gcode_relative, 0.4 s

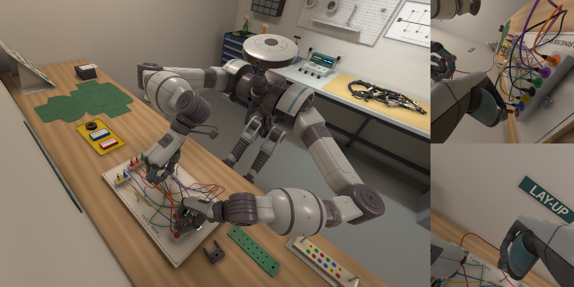R 803 81 254, 14 -1 -99, 99 0 14, 0, tips 24 51 134, 28 65 136, 9 56 78. L 819 188 98, 61 -13 -78, 1 99 -16, 0, tips 21 -46 153, 25 -67 155, 9 -55 79. Base. Camera 1007 428 777, -59 -45 -67, -67 73 11

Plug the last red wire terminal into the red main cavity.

T2 G91 G1 X5.2 Y-3.1 Z-4.0
